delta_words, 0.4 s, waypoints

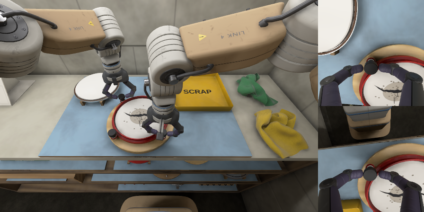R 11 423 237, 0 100 0, -99 0 15, 31, tips 0 -24 130, 0 23 131. L -161 423 413, 0 100 0, 99 0 15, 31, tips 0 24 130, 0 -23 131. Base. Head 0 49. Camera 490, 0 75 66, 100 0 0

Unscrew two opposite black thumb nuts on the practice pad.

R right 1 cw 53 open 1t500500500i500500500 L left 1 away 1 cw 53 open 1t500500500i500500500 B500500500 E501500
